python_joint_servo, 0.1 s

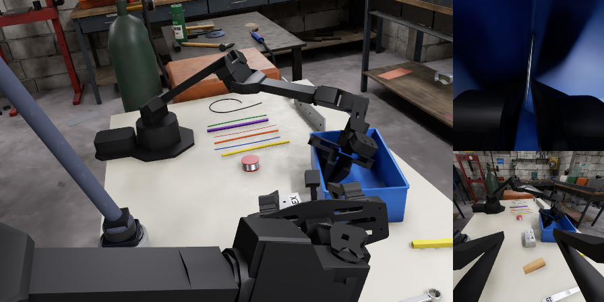R joints 12 -19 133 82 66 67, 315 -228 253, 13 95 -28, 99 -11 7, 66. L joints 32 60 38 34 98 -61, 449 89 21, -52 -33 -79, 85 -14 -50, 6. Camera 197 -656 584, 5 87 -50, 99 -12 -11
right.servo_j([0.208, -0.328, 2.317, 1.434, 1.154, 1.161])
right.gripper.move(0.066)
left.servo_j([0.566, 1.049, 0.670, 0.595, 1.714, -1.057])
left.gripper.move(0.006)

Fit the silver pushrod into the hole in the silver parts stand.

left.servo_j([0.566, 1.011, 0.747, 0.594, 1.665, -1.086])
